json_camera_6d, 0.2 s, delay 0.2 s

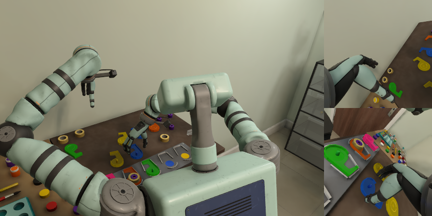R -102 163 1034, -6 87 49, -83 23 -51, 60, tips 12 3 105, 18 76 105, 3 76 105. L -260 -34 918, -6 87 49, 43 46 -78, 81, tips 13 10 103, 18 -89 104, 3 -90 105. Base. Camera 689, 6 -87 -49
{"right": {"position": [-0.102, 0.163, 1.034], "rotation": [0.556, 0.439, -0.705, -0.829, 0.233, -0.509], "gripper": 0.060, "thumb": [0.012, 0.003, 0.105], "index": [0.018, 0.076, 0.105], "middle": [0.003, 0.076, 0.105]}, "left": {"position": [-0.260, -0.034, 0.918], "rotation": [0.902, -0.163, 0.400, 0.428, 0.464, -0.776], "gripper": 0.081, "thumb": [0.013, 0.010, 0.103], "index": [0.018, -0.089, 0.104], "middle": [0.003, -0.090, 0.105]}, "base": [0.000, 0.000, 0.000]}

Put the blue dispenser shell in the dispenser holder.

{"right": {"position": [-0.103, 0.182, 1.045], "rotation": [0.556, 0.439, -0.706, -0.829, 0.232, -0.509], "gripper": 0.049, "thumb": [0.013, 0.009, 0.105], "index": [0.018, 0.070, 0.106], "middle": [0.003, 0.070, 0.105]}, "left": {"position": [-0.260, -0.034, 0.918], "rotation": [0.902, -0.164, 0.399, 0.427, 0.465, -0.775], "gripper": 0.081, "thumb": [0.013, 0.010, 0.103], "index": [0.018, -0.089, 0.104], "middle": [0.003, -0.090, 0.105]}, "base": [0.000, 0.000, 0.000]}
